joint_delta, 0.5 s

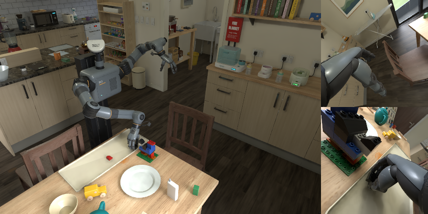R joints 76 40 -98 103 63 -98 161, 527 -123 24, 0 0 -100, 24 -97 0, 32, tips 17 23 124, 26 72 125, 6 71 125, -13 40 67. L joints 96 125 -69 115 -80 78 -151, 433 378 432, 1 0 -100, -97 -26 -1, 96, tips 17 13 122, 29 -106 123, 6 -107 125, -18 -107 121. Torso joints 605. Base. Camera 1450 -943 1106, -54 66 -52, 77 64 0

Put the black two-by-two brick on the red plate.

R500501501501500499500479t504536486i498480495m500482493r500500498 B500500500
